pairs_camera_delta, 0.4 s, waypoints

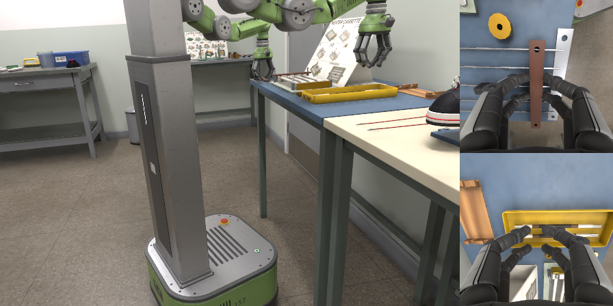R 467 -298 1068, 6 93 35, -98 12 -14, 17, tips 18 -16 146, 18 17 146, -18 16 147, -18 -16 147. L 167 -375 1613, 6 93 36, -98 12 -15, 17, tips 18 16 146, 18 -17 146, -18 -16 146, -18 17 146. Base. Camera 1055, -6 -94 -35

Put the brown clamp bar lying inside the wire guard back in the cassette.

R: position x=+0 y=+0 z=+0 grip=-1 thumb thumb_x=+0 thumb_y=+0 thumb_z=+0 index index_x=+0 index_y=+0 index_z=+0 middle middle_x=+0 middle_y=+0 middle_z=+0 ring ring_x=+0 ring_y=+0 ring_z=+0 | L: position x=-1 y=-16 z=-6 rotation rx=-0.3 ry=+0.2 rz=-0.4 grip=-15 thumb thumb_x=+0 thumb_y=-15 thumb_z=-6 index index_x=+0 index_y=+23 index_z=-10 middle middle_x=+0 middle_y=+24 middle_z=-11 ring ring_x=+0 ring_y=-24 ring_z=-11 | base forward=+0 left=+0 turn_left=+0.0
